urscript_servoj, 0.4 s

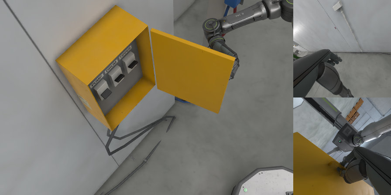R joints -14 91 103 3 88 -16, 406 -434 1194, 52 85 8, -85 52 1, 0, tips 18 56 144, 28 63 150, 4 53 144, -12 51 66, -26 49 60. L joints 45 56 97 54 -100 17, 689 494 1151, 0 0 -100, -100 0 0, 114, tips 18 13 147, 25 -124 148, 5 -124 149, -15 -125 145, -33 -123 122. Torso joints 748. Camera 631 138 2282, 5 -44 -90, -99 7 -9
servoj([-0.2445, 1.5909, 1.7927, 0.0537, 1.5335, -0.2845]) # right
rq_move(255) # right
set_thumb([0.018, 0.056, 0.144]) # right
set_index([0.028, 0.063, 0.150]) # right
set_middle([0.004, 0.053, 0.144]) # right
set_ring([-0.012, 0.051, 0.066]) # right
set_little([-0.026, 0.049, 0.060]) # right
servoj([0.7776, 0.9832, 1.6876, 0.9361, -1.7464, 0.3042]) # left
rq_move(0) # left
set_thumb([0.018, 0.013, 0.147]) # left
set_index([0.025, -0.124, 0.148]) # left
set_middle([0.005, -0.124, 0.149]) # left
set_ring([-0.015, -0.125, 0.145]) # left
set_little([-0.033, -0.123, 0.122]) # left
set_torso([0.748])

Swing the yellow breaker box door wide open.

servoj([-0.2444, 1.5884, 1.7919, 0.0576, 1.5339, -0.2881]) # right
rq_move(206) # right
set_thumb([0.017, 0.037, 0.147]) # right
set_index([0.028, 0.080, 0.149]) # right
set_middle([0.004, 0.073, 0.149]) # right
set_ring([-0.012, 0.048, 0.074]) # right
set_little([-0.025, 0.047, 0.066]) # right
servoj([0.7767, 0.9839, 1.6878, 0.9365, -1.7457, 0.3043]) # left
